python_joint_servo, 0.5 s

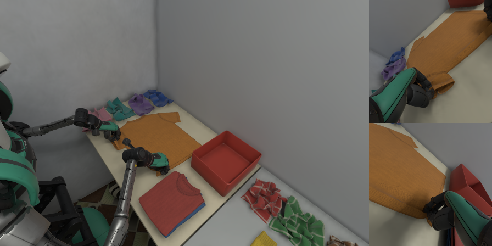R joints 29 39 -40 117 16 -78 48, 493 -147 14, 1 0 -100, 100 0 1, 0, tips 15 49 119, 27 52 124, 4 57 124, -12 53 122, -28 55 109. L joints 6 29 -25 131 5 -84 37, 419 144 15, 0 0 -100, -100 1 0, 0, tips 16 -47 120, 16 -59 125, 4 -55 124, -12 -54 122, -27 -57 109. Torso joints 230. Base. Camera 217 -564 707, 55 54 -63, 74 -66 8
right.servo_j([0.504, 0.677, -0.691, 2.035, 0.285, -1.366, 0.835])
right.gripper.move(0.000)
right.move_thumb(0.015, 0.049, 0.119)
right.move_index(0.027, 0.052, 0.124)
right.move_middle(0.004, 0.057, 0.124)
right.move_ring(-0.012, 0.053, 0.122)
right.move_little(-0.028, 0.055, 0.109)
left.servo_j([0.112, 0.509, -0.439, 2.282, 0.081, -1.460, 0.638])
left.gripper.move(0.000)
left.move_thumb(0.016, -0.047, 0.120)
left.move_index(0.016, -0.059, 0.125)
left.move_middle(0.004, -0.055, 0.124)
left.move_ring(-0.012, -0.054, 0.122)
left.move_little(-0.027, -0.057, 0.109)
torso.move(0.230)
base.move(0.000, 0.000, 0.000)

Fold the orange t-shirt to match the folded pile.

right.servo_j([0.506, 0.674, -0.693, 2.024, 0.287, -1.362, 0.832])
right.move_thumb(0.020, 0.074, 0.104)
right.move_index(0.019, 0.034, 0.115)
right.move_middle(0.005, 0.045, 0.120)
right.move_ring(-0.012, 0.051, 0.122)
right.move_little(-0.028, 0.053, 0.109)
left.servo_j([0.116, 0.506, -0.442, 2.273, 0.082, -1.463, 0.636])
left.move_thumb(0.020, -0.074, 0.104)
left.move_index(0.020, -0.036, 0.115)
left.move_middle(0.004, -0.047, 0.120)
left.move_ring(-0.012, -0.052, 0.122)
left.move_little(-0.027, -0.055, 0.109)
